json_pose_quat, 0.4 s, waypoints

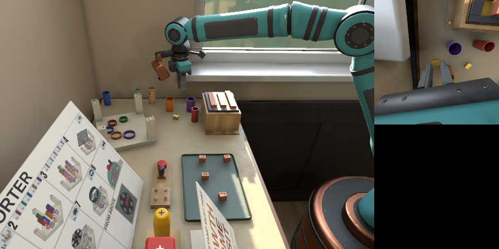R 816 -395 90, -6 -4 -100, -29 96 -2, 19. Camera 871 588 572, -7 -82 -56, -100 6 3
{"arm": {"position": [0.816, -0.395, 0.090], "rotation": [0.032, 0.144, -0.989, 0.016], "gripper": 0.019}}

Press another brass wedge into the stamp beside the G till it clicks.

{"arm": {"position": [0.765, -0.365, 0.130], "rotation": [0.021, -0.286, -0.958, -0.013], "gripper": 0.000}}
